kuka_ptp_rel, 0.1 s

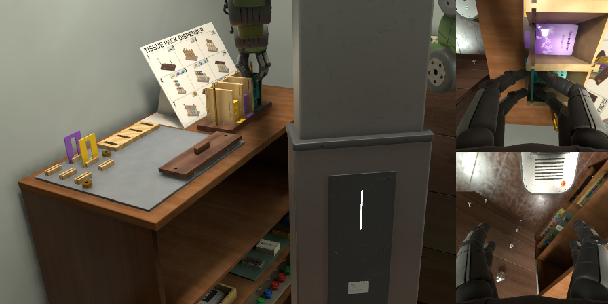R joints -17 -56 54 114 121 147 48, 261 -143 150, 0 0 -100, 0 100 0, 126, tips 18 -74 147, 18 74 147, -18 74 147, -18 -74 147. L joints -3 40 5 56 136 127 16, 640 163 133, 0 -1 -100, 53 85 -1, 16, tips 18 16 146, 18 -16 146, -18 -16 147, -18 15 146. Torso joints 765. Base. Camera -1165 267 672, 91 0 -41, -3 -100 -7

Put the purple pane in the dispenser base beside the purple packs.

L: PTP_REL {A1 0.02, A2 -0.10, A3 0.43, A4 0.20, A5 -0.54, A6 0.86, A7 -0.55}
L: GRIP(16.3)
